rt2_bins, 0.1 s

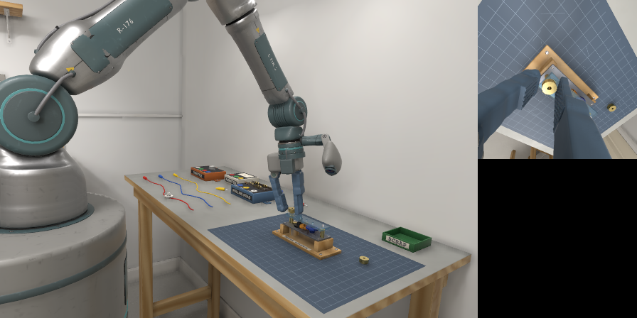R 596 -35 75, 8 -14 -99, 50 -85 16, 25. Base. Camera 35 -644 344, 52 84 -17, 85 -52 4

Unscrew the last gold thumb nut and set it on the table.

0 128 128 128 128 128 127 254 128 128 128
